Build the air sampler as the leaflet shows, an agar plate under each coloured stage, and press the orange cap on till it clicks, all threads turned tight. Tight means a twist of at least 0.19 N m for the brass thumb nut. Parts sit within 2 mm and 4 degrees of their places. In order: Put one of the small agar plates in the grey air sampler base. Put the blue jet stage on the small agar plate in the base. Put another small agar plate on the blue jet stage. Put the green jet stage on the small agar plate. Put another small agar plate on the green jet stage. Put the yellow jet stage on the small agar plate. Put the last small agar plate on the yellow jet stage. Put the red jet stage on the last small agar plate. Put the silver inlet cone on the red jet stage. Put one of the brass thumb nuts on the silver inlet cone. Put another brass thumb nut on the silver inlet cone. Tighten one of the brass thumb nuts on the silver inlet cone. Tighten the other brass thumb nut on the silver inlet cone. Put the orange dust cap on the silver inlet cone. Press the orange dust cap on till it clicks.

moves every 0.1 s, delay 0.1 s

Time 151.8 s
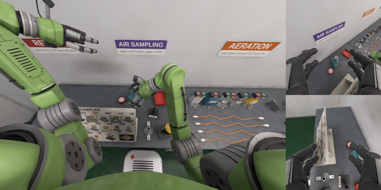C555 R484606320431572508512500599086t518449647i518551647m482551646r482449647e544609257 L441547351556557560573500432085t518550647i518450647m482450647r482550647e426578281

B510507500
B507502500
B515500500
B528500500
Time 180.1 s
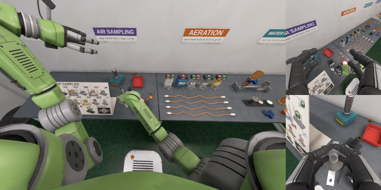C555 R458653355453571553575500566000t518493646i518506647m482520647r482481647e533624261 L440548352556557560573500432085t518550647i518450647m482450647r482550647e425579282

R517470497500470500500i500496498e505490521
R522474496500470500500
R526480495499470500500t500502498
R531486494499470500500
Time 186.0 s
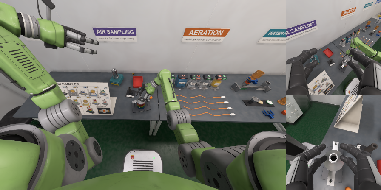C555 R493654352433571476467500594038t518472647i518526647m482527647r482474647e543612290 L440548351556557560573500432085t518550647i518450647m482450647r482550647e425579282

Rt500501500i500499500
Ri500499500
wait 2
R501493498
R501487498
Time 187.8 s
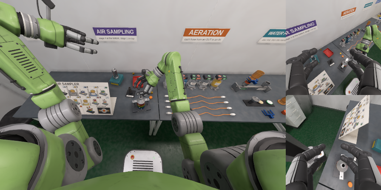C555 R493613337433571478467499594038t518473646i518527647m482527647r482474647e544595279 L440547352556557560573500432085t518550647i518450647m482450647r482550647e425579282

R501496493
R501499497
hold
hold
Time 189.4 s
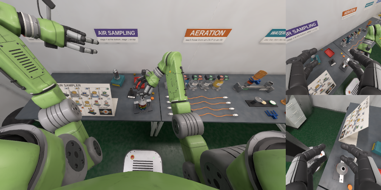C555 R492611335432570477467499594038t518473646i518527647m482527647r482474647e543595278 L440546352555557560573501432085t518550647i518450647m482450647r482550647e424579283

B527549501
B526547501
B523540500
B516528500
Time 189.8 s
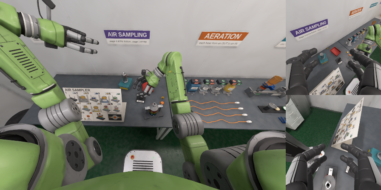C555 R493612334433571476467500594038t518473646i518527647m482527647r482474647e549594274 L441548352556557560573499432085t518550647i518450647m482450647r482550647e430579279

B508514500
B505506500
B511507500
B521515500
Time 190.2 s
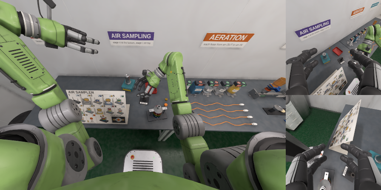C555 R494612334433570477467499594038t518473646i518527647m482527647r482474647e545594276 L442547351556557560573500432085t518550647i518450647m482450647r482550647e426579281

B532524500
B541532500
B547537500
B549538499
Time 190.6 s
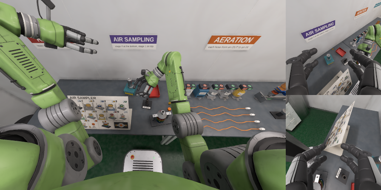C555 R492612335433570477467499594038t518473646i518527647m482527647r482474647e545595276 L440547352556557560573500432085t518550647i518450647m482450647r482550647e425579281

B549537499
B545534499
B539529500
B530523500
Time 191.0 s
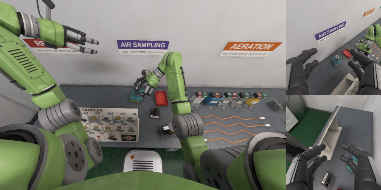C555 R493612334433570477467500594038t518473646i518527647m482527647r482474647e547594273 L441548351556557560573500432085t518550647i518450647m482450647r482550647e428579278

B521516500
B511508500
hold
hold
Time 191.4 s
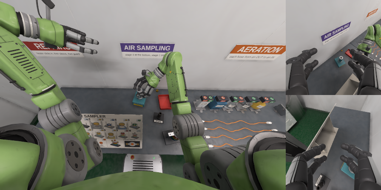C555 R493612333433570476467500594038t518473646i518527647m482527647r482474647e546594274 L441548351556557560573499432085t518550647i518450647m482450647r482550647e427578280

hold
hold
hold
hold
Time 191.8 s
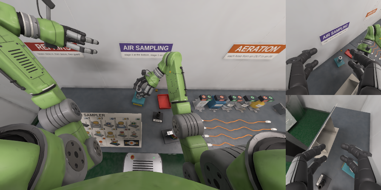C555 R492612335433570477467499594038t518473646i518527647m482527647r482474647e543594278 L440547352556557560573500432085t518550647i518450647m482450647r482550647e424579283

hold
hold
hold
R506502502500502500500
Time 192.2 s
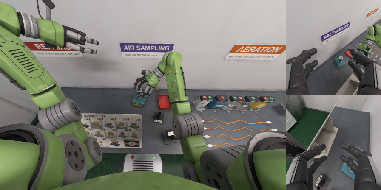C555 R493612334433570477467500594038t518473646i518527647m482527647r482474647e544594276 L440548351556557560573500432085t518550647i518450647m482450647r482550647e425579281

R509507510500505500500
R513512518500508501500
R517515524500511501500
R521520530500516502500
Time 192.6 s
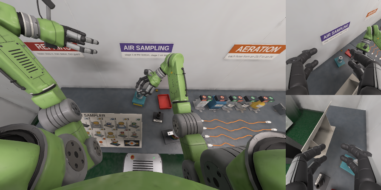C555 R497616341431570482475500597038t518473646i518527647m482527647r482474647e545597279 L440547352556557560573500432085t518550647i518450647m482450647r482550647e425579282

R524523533500522502500
R526525535501526502500
R526526535501529502500
R525527534501530502500
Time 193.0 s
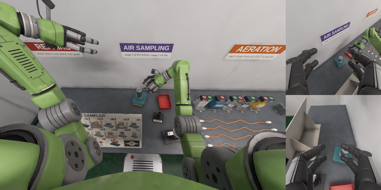C555 R506626356427568505507500600038t518473646i518527647m482527647r482474647e550606279 L440547351556557560573500432085t518550647i518450647m482450647r482550647e425579282

R524526532501531502500
R522527531502532502500
R521526529502531502500
R521527528502531502500
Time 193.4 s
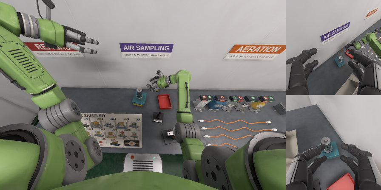C555 R516638371434565538550500587038t518473646i518527647m482527647r482474647e552616274 L440547352556557560573500432085t518550647i518450647m482450647r482550647e425579282

R520528527503531501500
R520530527503531501500
R519532527503531501500
R519536527503531501500
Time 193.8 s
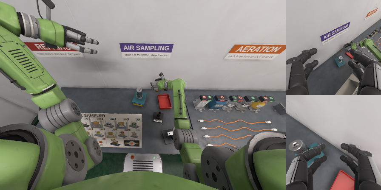C555 R526650384456563564582500557038t518473646i518527647m482527647r482474647e550623269 L440547352556557560573500432085t518550647i518450647m482450647r482550647e425579282

R518540526503531501500
R516544523503528500500
R513544519503524500500
R508540512502519500500
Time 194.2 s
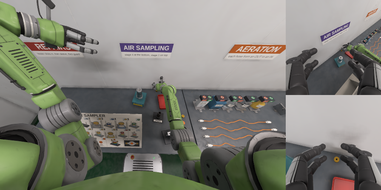C555 R534668396485561578598500519038t518473646i518527647m482527647r482474647e548626269 L440547352556557560573500432085t518550647i518450647m482450647r482550647e425579282

R504534506502514500500
R502526502502509500500
R500517499501504500500
R500508498
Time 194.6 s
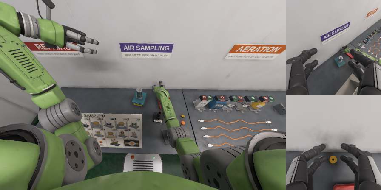C555 R536681399499559581600500501038t518473646i518527647m482527647r482474647e545628273 L440547351556557560573500432085t518550647i518450647m482450647r482550647e425579282

R501503498500501500500
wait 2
R500499499
hold
R500499500
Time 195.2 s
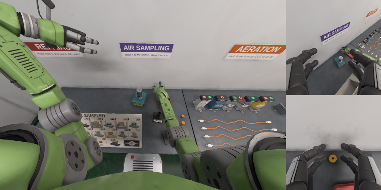C555 R536683399500559581600499500038t518473646i518527647m482527647r482474647e545628273 L440547352556557560573500432085t518550647i518450647m482450647r482550647e425579282

R500499500
hold
R500499499
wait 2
R500501500502500500500
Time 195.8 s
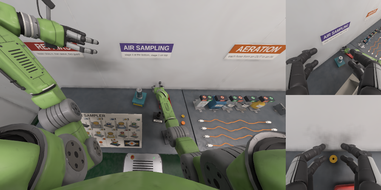C555 R536683399500559581600499500038t518473646i518527647m482527647r482474647e545628273 L440547352556557560573500432085t518550647i518450647m482450647r482550647e425579282

R500504500503500500500
R500509500503500501500
R500511500t500502500i500497500m500497500r500503500
R501511499501500500500t500505500i500495500m500495500r500506500
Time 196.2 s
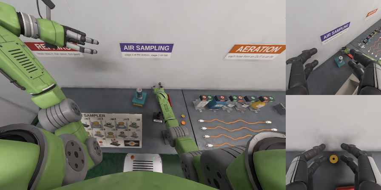C555 R536686400500556583600500500038t518473646i518527647m482527647r482474647e545629274 L440547352556557560573500432085t518550647i518450647m482450647r482550647e425579282

R501508499m500495500
Rt500504500i500495500m500495500r500506500
Rt500504500i500495500m500495500r500506500
Rt500504500i500495500m500495500r500506500
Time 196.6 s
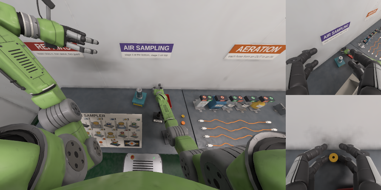C555 R536688400500556583600500500028t518478646i518522647m482521647r482480647e545629274 L440547352556557560573500432085t518550647i518450647m482450647r482550647e425579282

Rt500504500i500495500m500495500r500506500
Rt500504500i500495500m500500499r500501499
Rt500504500i500495500m500500499r500500499
Rt500504500i500495500
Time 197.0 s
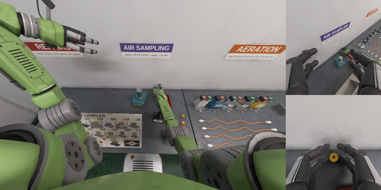C555 R536688400500556583600500500017t518483646i518516647m482520647r482482647e545629274 L440547352556557560573500432085t518550647i518450647m482450647r482550647e425579282

Rt500504500i500495500
Rt500504500i500495500
Rt500504500i500495500
Rt500504500i500495500
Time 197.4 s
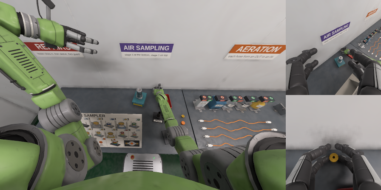C555 R536688400500556583600500500006t518488646i518511647m482520647r482481647e545629274 L440547352556557560573500432085t518550647i518450647m482450647r482550647e425579282

Rt500504500i500495500
Rt500504500i500496500
Rt500504500i500497500
Rt500501499i500497498m500497499r500503499
Rt500503498i500493497m500494498r500507498
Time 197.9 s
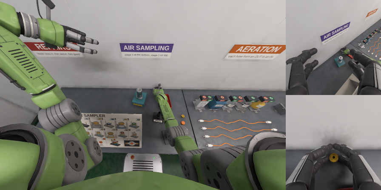C555 R536688400500556583600500500000t518493647i518506647m482520647r482481647e545629274 L440547352556557560573500432085t518550647i518450647m482450647r482550647e425579282

Rt500502498i500494497r500506498
R500494499500499500500t500503499
R500487499500498500500i500495498r500506498
R500478497500495500500
R499471496500491500500e505500491
